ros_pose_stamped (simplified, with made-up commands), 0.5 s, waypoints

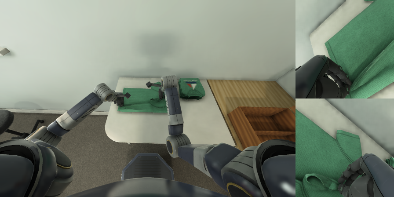R 529 -93 844, -20 1 -98, 98 -5 -20, 0, tips 15 43 123, 21 55 125, 4 53 124, -13 50 122, -27 52 110. L 471 187 833, -20 1 -98, -98 6 20, 0, tips 15 -46 121, 21 -54 125, 4 -57 124, -12 -52 122, -27 -55 109. Base. Head 0 54. Camera 106 1 1419, 59 0 -81, 0 -100 0
right_pose: {position: {x: 0.5291, y: -0.0929, z: 0.8444}, orientation: {x: -0.722, y: -0.685, z: 0.067, w: 0.073}}
right_gripper: {position: 0.0000}
right_thumb: {thumb_x: 0.0151, thumb_y: 0.0429, thumb_z: 0.1227}
right_index: {index_x: 0.0214, index_y: 0.0550, index_z: 0.1254}
right_middle: {middle_x: 0.0038, middle_y: 0.0533, middle_z: 0.1244}
right_ring: {ring_x: -0.0127, ring_y: 0.0496, ring_z: 0.1218}
right_little: {little_x: -0.0273, little_y: 0.0516, little_z: 0.1096}
left_pose: {position: {x: 0.4712, y: 0.1866, z: 0.8334}, orientation: {x: 0.683, y: -0.724, z: -0.072, w: 0.068}}
left_gripper: {position: 0.0000}
left_thumb: {thumb_x: 0.0150, thumb_y: -0.0462, thumb_z: 0.1214}
left_index: {index_x: 0.0212, index_y: -0.0536, index_z: 0.1246}
left_middle: {middle_x: 0.0038, middle_y: -0.0573, middle_z: 0.1242}
left_ring: {ring_x: -0.0123, ring_y: -0.0519, ring_z: 0.1216}
left_little: {little_x: -0.0274, little_y: -0.0546, little_z: 0.1090}
base: {forward: 0.0000, left: 0.0000, turn_left: 0.000}
head: {pan: 0.000, tilt: 0.943}

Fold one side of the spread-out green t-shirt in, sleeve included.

right_pose: {position: {x: 0.5311, y: -0.0935, z: 0.8380}, orientation: {x: -0.720, y: -0.683, z: 0.081, w: 0.087}}
right_thumb: {thumb_x: 0.0165, thumb_y: 0.0540, thumb_z: 0.1180}
right_index: {index_x: 0.0204, index_y: 0.0452, index_z: 0.1214}
right_middle: {middle_x: 0.0040, middle_y: 0.0519, middle_z: 0.1236}
right_ring: {ring_x: -0.0127, ring_y: 0.0503, ring_z: 0.1218}
right_little: {little_x: -0.0272, little_y: 0.0516, little_z: 0.1096}
left_pose: {position: {x: 0.4744, y: 0.1863, z: 0.8306}, orientation: {x: 0.681, y: -0.722, z: -0.088, w: 0.082}}
left_thumb: {thumb_x: 0.0166, thumb_y: -0.0537, thumb_z: 0.1181}
left_index: {index_x: 0.0200, index_y: -0.0481, index_z: 0.1221}
left_middle: {middle_x: 0.0040, middle_y: -0.0547, middle_z: 0.1231}
left_little: {little_x: -0.0273, little_y: -0.0546, little_z: 0.1090}
head: {pan: -0.002, tilt: 0.943}
